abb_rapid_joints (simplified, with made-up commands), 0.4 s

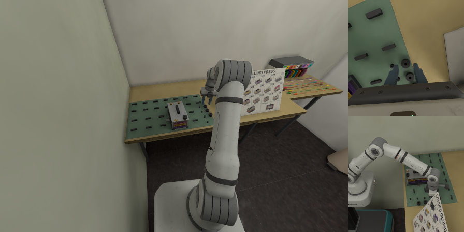R joints 16 40 80 0 60 -8, 661 -170 899, 0 0 -100, -14 -99 0, 38. Torso joints 423. Camera 4 142 1456, 69 -7 -72, -10 -99 0
MoveAbsJ [15.9,40.0,80.0,0.2,60.2,-8.0], v10, fine, tool0;
g_MoveTo 37.7;
Set_torso [422.9];

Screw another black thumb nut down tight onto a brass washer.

MoveAbsJ [15.8,40.4,80.2,-0.1,59.6,-7.6], v20, fine, tool0;
